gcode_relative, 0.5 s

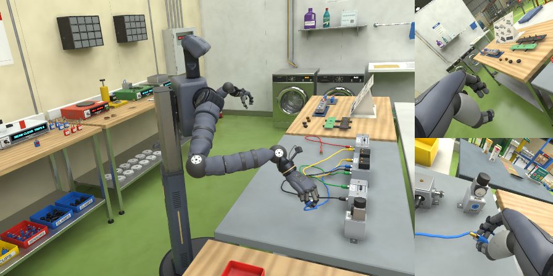R 335 -624 99, 18 3 -98, 38 -92 5, 10, tips 15 36 124, 24 61 125, 7 61 125, -10 42 57, -22 41 52. L 489 408 244, 32 14 -94, -81 -47 -35, 33, tips 15 -23 124, 23 -71 125, 6 -70 126, -10 -40 66, -21 -39 59. Base. Camera -267 -1622 778, 21 92 -33, 97 -24 -8

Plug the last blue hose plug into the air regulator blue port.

T1 G91 G1 X7.7 Y-17.6 Z4.3 A0.2 B-4.4 C-29.3 S0.0
T1 M100 (thumb) 0.9 0.2 -1.1
T1 M100 (middle) 0.1 -1.2 -0.4
T1 M100 (ring) -0.1 1.0 -0.9
T2 G91 G1 X0.0 Y0.0 Z0.0 A0.0 B0.0 C0.0 S32.4
